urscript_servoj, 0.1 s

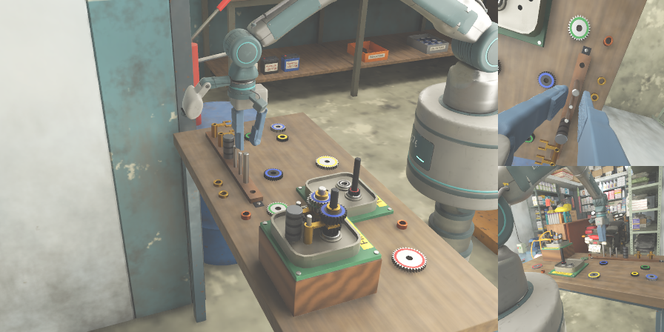R joints -10 51 70 0 58 87, 708 126 932, 1 1 -100, 97 23 1, 23. Torso joints 196. Base. Camera 846 1301 1567, -11 -85 -51, -99 13 0
servoj([-0.1811, 0.8974, 1.2191, 0.0081, 1.0112, 1.5175])
rq_move(190)
set_torso([0.196])
set_base([0.000, 0.000, 0.0000])

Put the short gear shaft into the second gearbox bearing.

servoj([-0.1808, 0.9068, 1.2224, 0.0080, 0.9982, 1.5172])
set_base([0.000, 0.000, 0.0001])
